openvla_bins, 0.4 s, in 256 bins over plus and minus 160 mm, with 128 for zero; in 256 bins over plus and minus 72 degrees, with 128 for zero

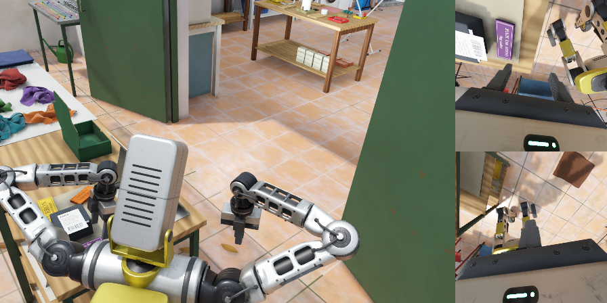R 34 268 1185, -6 84 55, 98 15 -12, 0. L -416 248 1270, -24 88 40, 61 46 -64, 75. Base. Camera 1114, 6 -84 -55

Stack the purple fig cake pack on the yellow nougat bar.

128 128 128 128 128 128 0 125 131 138 127 127 129 175 128 128 128
